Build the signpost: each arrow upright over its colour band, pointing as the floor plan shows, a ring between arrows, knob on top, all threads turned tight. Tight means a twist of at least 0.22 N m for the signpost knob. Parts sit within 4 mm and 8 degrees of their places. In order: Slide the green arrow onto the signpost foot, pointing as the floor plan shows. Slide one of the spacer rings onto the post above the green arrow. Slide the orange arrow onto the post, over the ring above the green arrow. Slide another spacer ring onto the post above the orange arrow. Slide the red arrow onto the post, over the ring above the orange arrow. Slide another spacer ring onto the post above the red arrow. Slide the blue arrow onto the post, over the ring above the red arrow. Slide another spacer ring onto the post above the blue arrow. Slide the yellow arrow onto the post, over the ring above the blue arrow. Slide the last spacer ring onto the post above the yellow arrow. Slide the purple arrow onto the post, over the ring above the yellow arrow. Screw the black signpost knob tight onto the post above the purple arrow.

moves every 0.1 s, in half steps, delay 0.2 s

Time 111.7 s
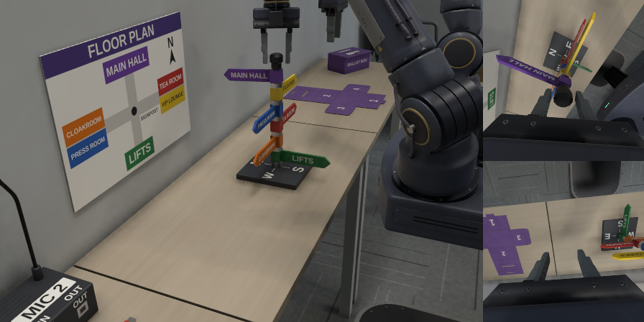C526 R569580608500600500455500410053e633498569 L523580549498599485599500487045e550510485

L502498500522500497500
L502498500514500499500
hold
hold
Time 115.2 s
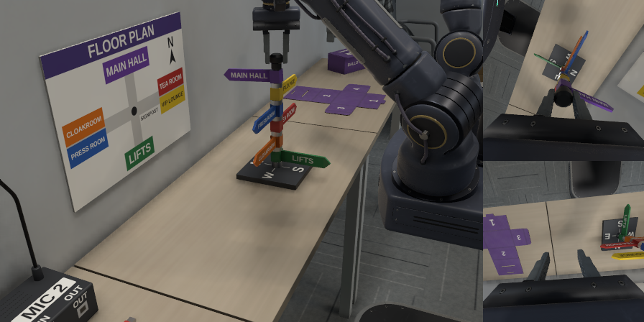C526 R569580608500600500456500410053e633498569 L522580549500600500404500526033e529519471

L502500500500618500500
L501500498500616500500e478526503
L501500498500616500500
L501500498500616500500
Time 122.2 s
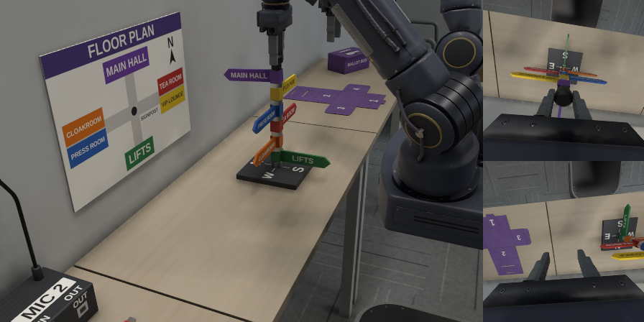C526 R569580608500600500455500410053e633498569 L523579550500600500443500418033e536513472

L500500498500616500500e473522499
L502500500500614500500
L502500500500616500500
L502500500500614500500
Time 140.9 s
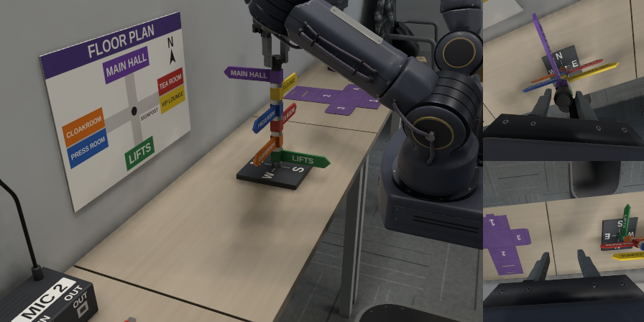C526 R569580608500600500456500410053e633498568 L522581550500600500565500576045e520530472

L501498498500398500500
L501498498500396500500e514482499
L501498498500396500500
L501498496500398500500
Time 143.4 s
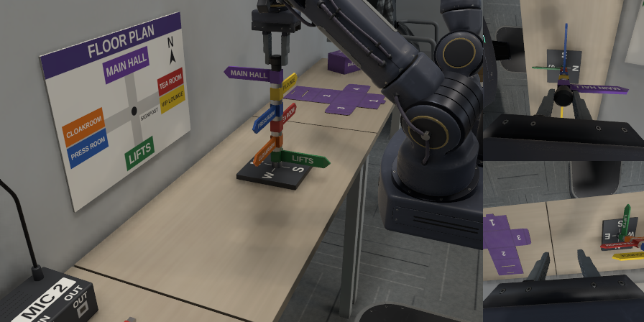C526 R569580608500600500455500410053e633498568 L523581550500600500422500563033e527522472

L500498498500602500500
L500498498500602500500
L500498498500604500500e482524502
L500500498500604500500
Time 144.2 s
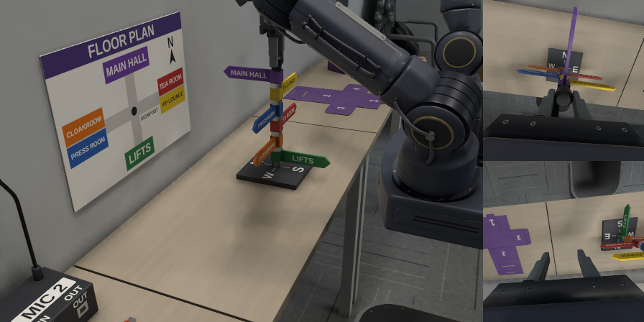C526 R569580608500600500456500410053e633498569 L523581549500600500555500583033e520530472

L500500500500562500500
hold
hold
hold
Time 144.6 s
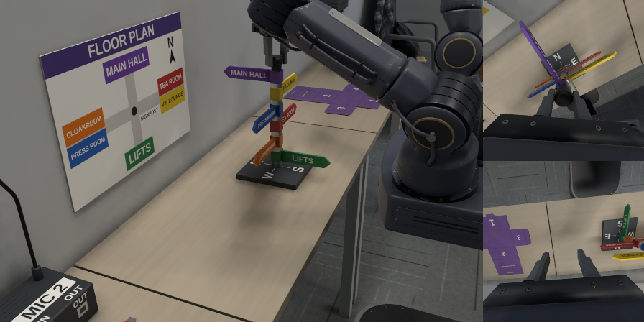C526 R569580608500600500456500410053e633498569 L522581550500600500590500543033e519533472

L501498498500502500530
hold
hold
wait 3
L501500498
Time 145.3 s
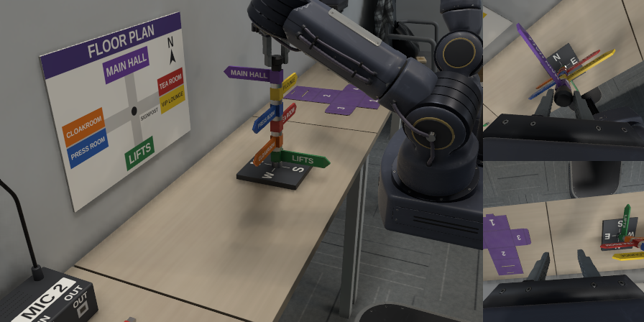C526 R569580608500600500455500410053e633498569 L522581550500600500590500543051e519533472

hold
L501488498
L501464498
L502446485500494500500
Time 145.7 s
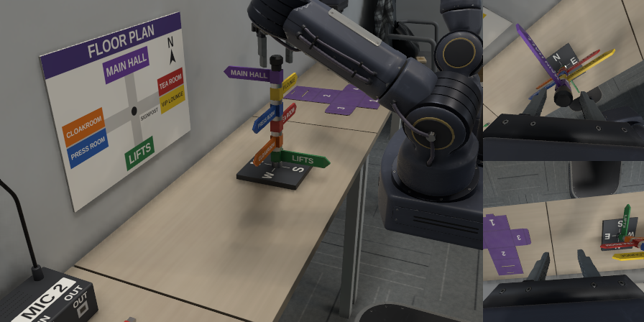C526 R569580608500600500455500410053e633498568 L522580550500600500591500542063e519533472

L506442459500480500500
L508454432500464500500e503470437
L509470411500454500500e501468413
L510482401500448500500e508466401
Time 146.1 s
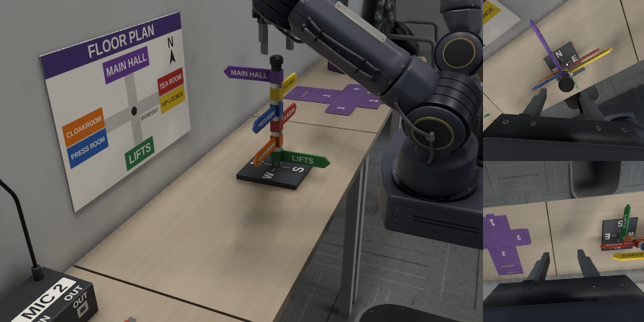C526 R569580608500600500456500410053e633498568 L523569542500600500584500554063e521527466

L510486399500448500500
L510488409500452500500
L509488430500462498500
L506492457500476498500
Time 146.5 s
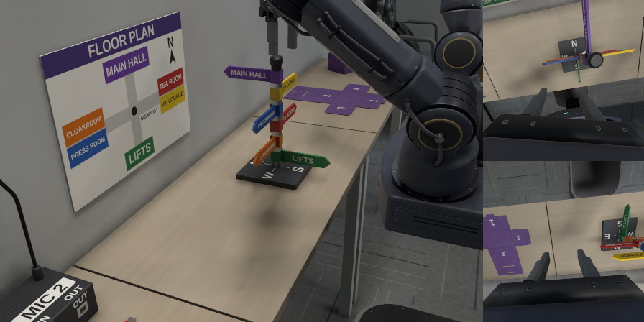C526 R569580607500600500455500410053e633498568 L525566522499600500559500581063e525519445

hold
L502500493
hold
hold
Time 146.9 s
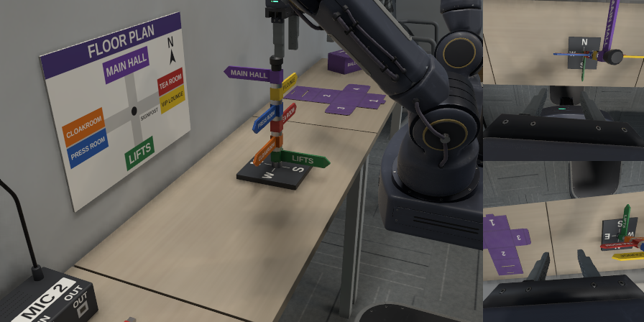C526 R569580608500600500455500410053e633498569 L526566517500600500550500587063e527517439

hold
hold
hold
hold
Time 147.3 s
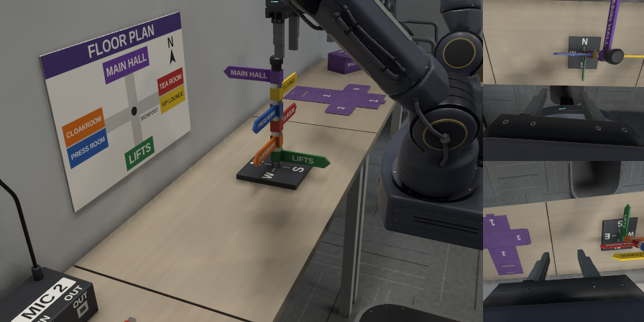C526 R569580607500600500456500410053e633498569 L526566517500600500550500587063e527517439

hold
hold
hold
hold
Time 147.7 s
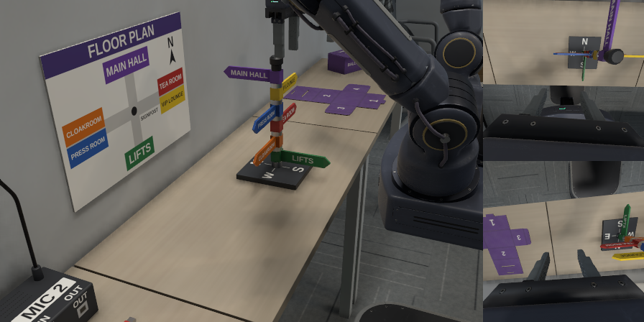C526 R569580607500600500456500410053e633498569 L526566517500600500550500587063e527517439

done
